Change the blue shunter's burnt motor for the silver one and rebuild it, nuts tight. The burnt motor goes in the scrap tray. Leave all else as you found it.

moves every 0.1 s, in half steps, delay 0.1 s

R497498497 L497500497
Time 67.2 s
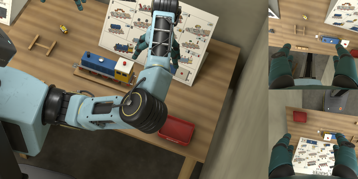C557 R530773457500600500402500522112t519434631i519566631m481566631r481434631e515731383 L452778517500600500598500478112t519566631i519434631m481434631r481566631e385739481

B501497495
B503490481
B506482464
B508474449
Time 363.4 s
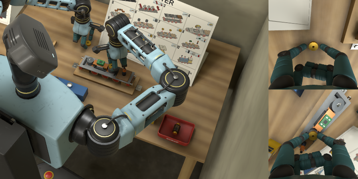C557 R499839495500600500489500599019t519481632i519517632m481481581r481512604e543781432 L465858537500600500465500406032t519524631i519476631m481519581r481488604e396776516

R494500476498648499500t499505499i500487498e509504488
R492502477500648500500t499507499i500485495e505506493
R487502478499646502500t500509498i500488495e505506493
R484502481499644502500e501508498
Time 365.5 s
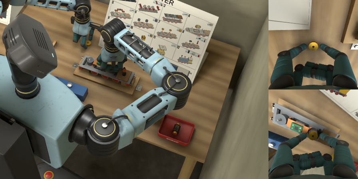C557 R495839490500600500600500509029t519477631i519523631m481481581r481512604e544782431 L465858537500600500465500406032t519524631i519476631m481519581r481488604e396776515

hold
hold
R504496500500466500500
R510494502500430500500
R516492504500394500500
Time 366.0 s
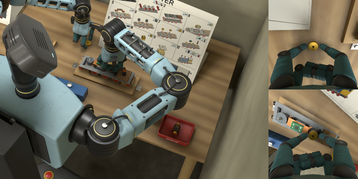C557 R495839490500600500598500518028t519478631i519522631m481481581r481512604e544782431 L465858537500600500465500406032t519524631i519476631m481519581r481488604e396776516

R519490507500372500500
R517490511500360500500e499490502
R513490516501356498500e495490507
R510492519503354499500e494486509
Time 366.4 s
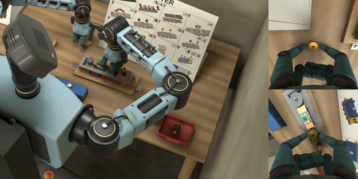C557 R498838491500600499563501577028t519478631i519522631m481481581r481512604e544781430 L465858537500600500465500406032t519524631i519476631m481519581r481488604e396776516

R505494519500354500500
R501498520500354500500
R496498520500352500500
R492498520500352500500
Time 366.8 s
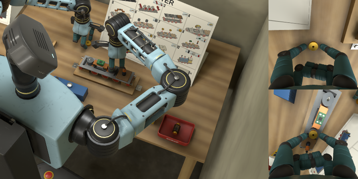C557 R499837495500600500477500597028t519478631i519522631m481481581r481512604e543780432 L465858537500600500465500406032t519524631i519476631m481519581r481488604e396776516

R489498517500352500500e481496521
R483500515500354500500e482494519
R480500512500354500500e486492514
R478500506500354500500e486498514
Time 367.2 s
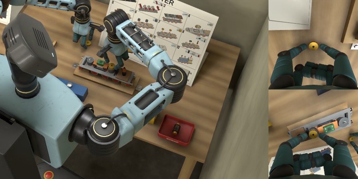C557 R497837498500600500418500557028t519478631i519522631m481481581r481512604e541779435 L465858537500600500465500406032t519524631i519476631m481519581r481488604e396776516

R478498502502352501500e489500511
R477498498502352501500e489500511
R477498493500352500500e493496506
R478500489500354500500e493500506
